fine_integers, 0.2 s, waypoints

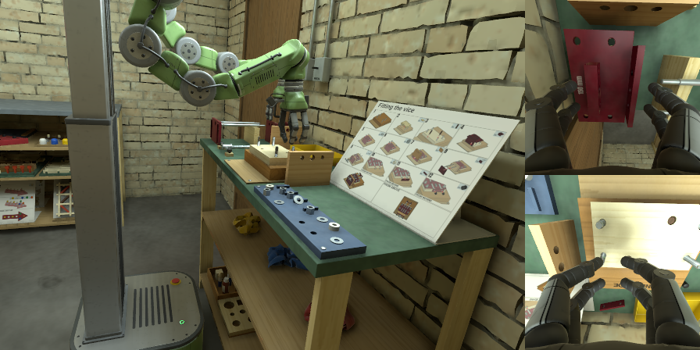R 482 -209 975, 10 -3 -99, -7 100 -4, 24, tips 18 -20 146, 18 20 147, -18 20 146, -18 -20 147. L 651 299 978, 0 0 -100, -100 -3 0, 102, tips 18 59 147, 18 -59 147, -18 -59 147, -18 58 146. Base. Camera 30 -1132 1153, 34 89 -29, 94 -34 8
48163,-20903,97479,-1066,30401,-524,2429,1817,-2045,14636,1842,1983,14682,-1842,1978,14644,-1842,-1953,14665,65128,29923,97770,22497,-21910,66,10217,1842,5913,14699,1842,-5904,14678,-1842,-5905,14678,-1842,5841,14640,0,0,0

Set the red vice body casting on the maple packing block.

47247,-24902,97911,-5876,30855,-174,2474,1815,-2054,14636,1842,2013,14691,-1842,1988,14639,-1842,-1972,14665,65162,29885,97758,22502,-21914,54,10162,1842,5904,14703,1842,-5854,14617,-1842,-5854,14617,-1842,5949,14619,-1,-6,0
